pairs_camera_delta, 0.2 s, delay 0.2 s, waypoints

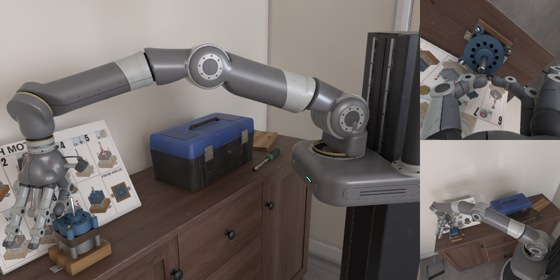R -378 188 879, 3 95 31, -18 31 -93, 7, tips 0 -17 158, 30 121 160, 0 13 161, -30 120 161. Base. Camera 555, -3 -95 -31

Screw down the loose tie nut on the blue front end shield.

position x=+1 y=+0 z=+0 rotation rx=-1.3 ry=-35.2 rz=-11.6 grip=-7 thumb thumb_x=+0 thumb_y=+3 thumb_z=-1 index index_x=+0 index_y=+3 index_z=-3 middle middle_x=+0 middle_y=-5 middle_z=-1 ring ring_x=+0 ring_y=+4 ring_z=-4 | base forward=+0 left=+0 turn_left=+0.0
